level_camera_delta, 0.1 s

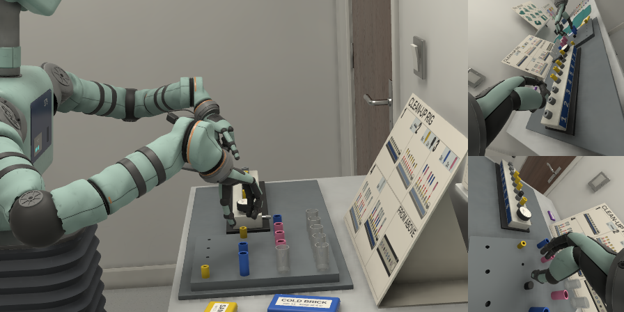R -19 486 1381, 6 100 3, 76 -6 64, 34, tips 13 16 105, 20 62 105, 5 62 105. L -50 485 1806, 17 97 -20, -62 26 74, 0, tips 28 -65 80, 24 -93 102, 5 -34 53. Base. Camera 576, -2 26 97, 100 7 0

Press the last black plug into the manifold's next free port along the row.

R500509475501501500501t500500500i500500500m500500501 L500500500t500499500i500500500m500499500 B500500500
